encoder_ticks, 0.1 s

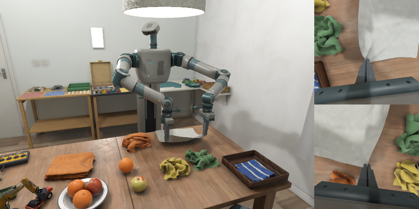R joints 83 17 -114 85 85 -64 -20, 618 -63 74, -1 0 -100, 100 2 -1, 2. L joints 73 36 -95 88 77 -75 -35, 637 219 86, 0 0 -100, -100 -1 0, 2. Torso joints 786. Base. Camera 1727 -461 712, -91 27 -32, 28 96 0
2994,2242,750,3017,3017,1325,1816,2,2883,2457,963,3051,2921,1200,1655,2,786,0,0,2048

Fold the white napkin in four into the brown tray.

2972,2227,753,2959,3019,1335,1779,0,2868,2431,964,2986,2917,1219,1619,0,786,0,0,2048
